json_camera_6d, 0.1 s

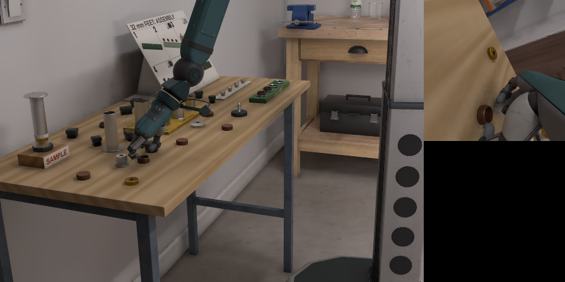R -172 37 1449, -30 80 51, -57 28 -77, 25, tips 16 19 106, 16 75 108, 6 44 74. Base. Camera 504, -4 -95 -32
{"arm": {"position": [-0.172, 0.037, 1.449], "rotation": [0.765, 0.523, -0.376, -0.572, 0.282, -0.771], "gripper": 0.025, "thumb": [0.016, 0.019, 0.106], "index": [0.016, 0.075, 0.108], "middle": [0.006, 0.044, 0.074]}, "base": [0.000, 0.000, 0.000]}

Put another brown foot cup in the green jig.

{"arm": {"position": [-0.171, 0.047, 1.453], "rotation": [0.763, 0.525, -0.376, -0.573, 0.281, -0.770], "gripper": 0.025, "thumb": [0.016, 0.019, 0.106], "index": [0.016, 0.075, 0.108], "middle": [0.006, 0.043, 0.073]}, "base": [0.000, 0.000, 0.000]}
